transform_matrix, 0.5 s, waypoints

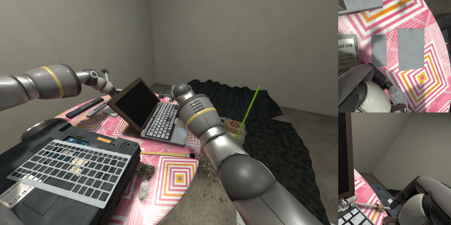R 916 237 65, 32 28 -90, 85 34 41, 7, tips 13 25 105, 13 53 106, 6 37 62, -8 34 55, -18 33 50. L 827 448 69, 59 -76 -28, -2 -36 93, 7, tips 14 -25 104, 13 -51 105, 5 -38 52, -9 -36 47, -18 -35 43. Camera 413 35 386, 72 32 -61, 40 -91 0
right matrix: -0.417 0.849 0.325 0.916 0.900 0.336 0.278 0.237 0.127 0.408 -0.904 0.065; gripper: 0.007; thumb: 0.013 0.025 0.105; index: 0.013 0.053 0.106; middle: 0.006 0.037 0.062; ring: -0.008 0.034 0.055; little: -0.018 0.033 0.050
left matrix: 0.806 -0.018 0.591 0.827 0.547 -0.357 -0.757 0.448 0.225 0.934 -0.278 0.069; gripper: 0.007; thumb: 0.014 -0.025 0.104; index: 0.013 -0.051 0.105; middle: 0.005 -0.038 0.052; ring: -0.009 -0.036 0.047; little: -0.018 -0.035 0.043

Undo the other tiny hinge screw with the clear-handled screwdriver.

right matrix: -0.417 0.849 0.325 0.916 0.900 0.336 0.278 0.237 0.127 0.408 -0.904 0.066; thumb: 0.013 0.026 0.104; index: 0.013 0.054 0.106; middle: 0.006 0.037 0.061
left matrix: 0.806 -0.018 0.591 0.826 0.547 -0.357 -0.757 0.443 0.224 0.934 -0.278 0.067; gripper: 0.000; thumb: 0.016 -0.049 0.094; index: 0.018 -0.027 0.094; ring: -0.008 -0.035 0.047; little: -0.018 -0.034 0.044
